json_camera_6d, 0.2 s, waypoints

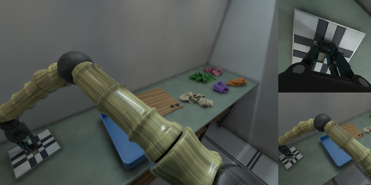R -628 301 695, -1 80 60, 64 -45 62, 25. Base. Camera 705, 0 -80 -60
{"arm": {"position": [-0.628, 0.301, 0.695], "rotation": [-0.765, -0.390, 0.513, 0.644, -0.455, 0.615], "gripper": 0.025}, "base": [0.000, 0.000, 0.000]}

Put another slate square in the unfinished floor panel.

{"arm": {"position": [-0.628, 0.304, 0.697], "rotation": [-0.765, -0.390, 0.513, 0.644, -0.455, 0.615], "gripper": 0.020}, "base": [0.000, 0.000, 0.000]}
